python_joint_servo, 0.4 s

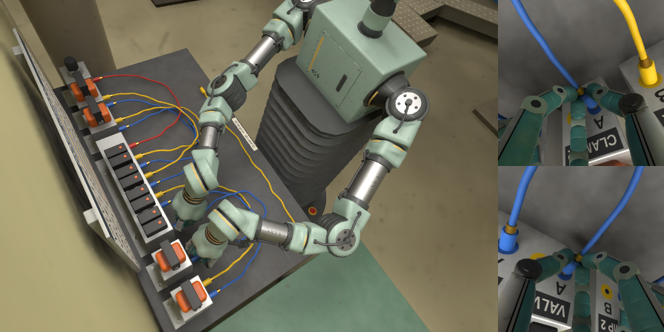R joints 69 -13 -64 46 74 -101 -12, 633 108 60, 27 5 -96, -8 100 3, 8, tips 0 -18 150, 8 5 148, -6 6 147. L joints 60 29 -55 81 86 -108 -21, 635 211 59, 29 -4 -96, 8 100 -1, 9, tips 0 16 150, 9 -8 149, -6 -8 148. Torso joints 414. Base. Camera 732 379 962, -36 -33 -87, -83 53 15
right.servo_j([1.209, -0.223, -1.112, 0.796, 1.296, -1.756, -0.202])
right.gripper.move(0.008)
right.move_thumb(0.000, -0.018, 0.150)
right.move_index(0.008, 0.005, 0.148)
right.move_middle(-0.006, 0.006, 0.147)
left.servo_j([1.047, 0.509, -0.953, 1.409, 1.493, -1.878, -0.366])
left.gripper.move(0.009)
left.move_thumb(0.000, 0.016, 0.150)
left.move_index(0.009, -0.008, 0.149)
left.move_middle(-0.006, -0.008, 0.148)
torso.move(0.414)
base.move(0.000, 0.000, 0.000)

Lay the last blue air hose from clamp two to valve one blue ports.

right.servo_j([1.200, -0.210, -1.125, 0.834, 1.270, -1.743, -0.193])
right.move_thumb(0.000, -0.016, 0.146)
right.move_index(0.015, 0.009, 0.147)
right.move_middle(-0.016, 0.009, 0.146)
left.servo_j([1.035, 0.515, -0.950, 1.433, 1.457, -1.856, -0.365])
left.gripper.move(0.008)
left.move_thumb(0.000, 0.015, 0.146)
left.move_index(0.014, -0.008, 0.146)
left.move_middle(-0.015, -0.008, 0.146)
